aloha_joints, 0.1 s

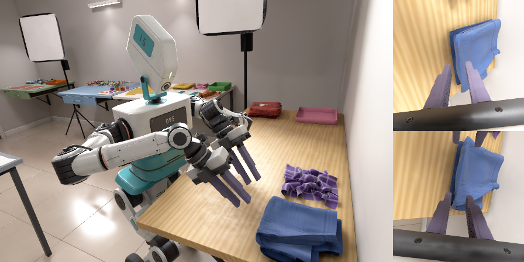R joints 102 46 -88 95 -89 64 -59, 605 -145 916, 49 36 -79, 78 23 58, 28. L joints 81 0 -59 88 -141 108 168, 572 -33 915, 61 -1 -79, 77 22 59, 28. Torso joints 188. Base. Camera 924 -619 1369, -66 65 -38, 73 68 -8
[1.414, 0.005, -1.030, 1.529, -2.462, 1.889, 2.928, 0.22, 1.789, 0.803, -1.527, 1.656, -1.559, 1.120, -1.029, 0.22, 0.188, 0.000, 0.000, 0.000]

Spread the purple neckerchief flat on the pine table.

[1.413, 0.007, -1.030, 1.531, -2.463, 1.888, 2.929, 0.22, 1.788, 0.802, -1.528, 1.656, -1.561, 1.119, -1.027, 0.22, 0.188, 0.000, 0.000, 0.012]
